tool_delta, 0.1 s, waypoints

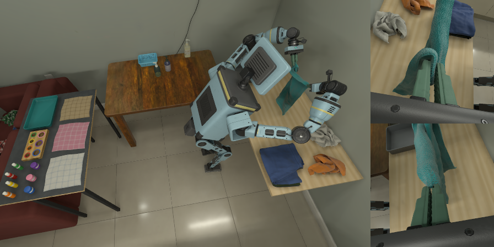R 773 945 898, -10 67 74, 99 -2 14, 3. L 743 949 1116, 10 67 -73, -99 -1 -15, 8. Base. Camera 2207, -3 83 55, 100 4 0

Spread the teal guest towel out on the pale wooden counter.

R502524497499500502498 L503476498500499501499 B500500500
